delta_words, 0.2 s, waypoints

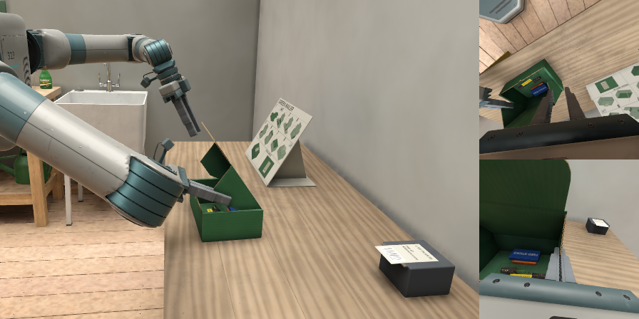R -18 426 1000, 91 38 20, 21 2 -98, 2. L -128 306 1260, 44 90 -1, 16 -7 98, 30. Base. Camera 542, 1 30 95, 100 -5 0

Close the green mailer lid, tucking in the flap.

R right 0 tipaway 0 close 2 L right 9 up 32 near 1 tipaway 2 cw 11 tipleft 5 B500500500
